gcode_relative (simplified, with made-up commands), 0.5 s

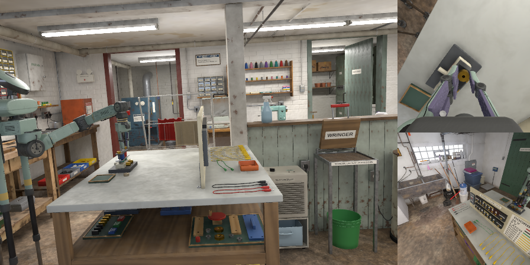R 761 89 999, 0 0 -100, 83 56 0, 23. Base. Camera 1143 -1888 1316, 5 99 -13, 100 -6 -6

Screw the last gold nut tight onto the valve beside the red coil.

G91 G1 X0.7 Y0.2 Z-0.2 A-0.2 B-0.3 C-57.5 S19.2
